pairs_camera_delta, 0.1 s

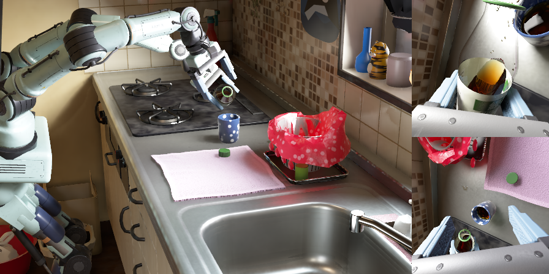R 38 -150 1888, 43 78 45, -71 60 -37, 94. L 69 -128 2111, 70 66 28, -67 74 -7, 66. Camera 706, -2 -94 -34

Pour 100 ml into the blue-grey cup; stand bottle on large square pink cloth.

R: position x=+0 y=+0 z=+0 | L: position x=+0 y=-1 z=+0 rotation rx=+0.2 ry=+0.0 rz=+0.0 grip=-4
